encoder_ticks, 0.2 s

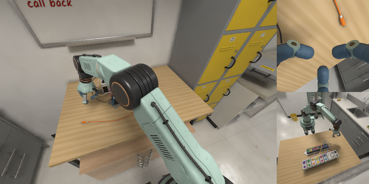R joints -27 42 58 10 68 -84, 560 345 156, 0 24 -97, -30 93 22, 30, tips 0 -23 133, 20 11 133, -20 12 132. Torso joints 291. Base. Camera 49 184 647, 68 -23 -70, -32 -95 0
1738,2525,2710,2157,2818,1096,30,0,-23,133,20,11,133,-20,12,132,291,0,0,2048

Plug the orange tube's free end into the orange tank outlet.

1693,2564,2693,2103,2827,923,30,0,-23,133,20,12,133,-20,12,133,291,0,0,2048
